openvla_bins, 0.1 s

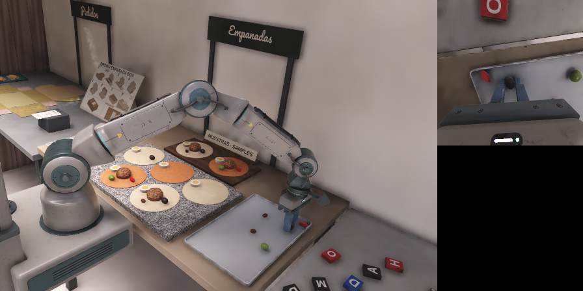R 223 252 1059, -10 91 41, -70 24 -67, 21. Base. Camera 1489, 9 -90 -42

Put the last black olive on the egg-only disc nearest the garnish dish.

128 128 127 128 128 128 42 128 128 128
